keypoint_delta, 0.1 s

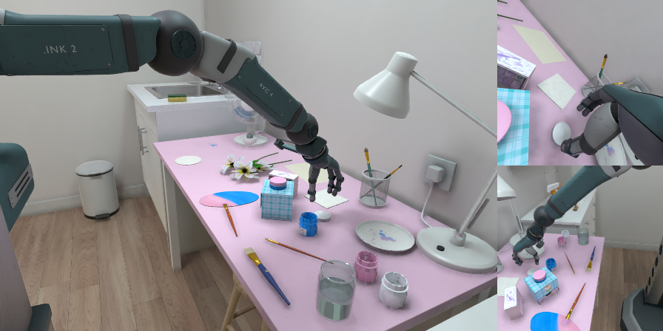R 209 393 809, 0 100 0, 81 -1 58, 61, tips 15 9 125, 21 84 125, 4 84 126. Camera 470, 0 36 93, 100 -1 0

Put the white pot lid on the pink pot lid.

R503527498498502498505500503t500500500i500500500m500500500
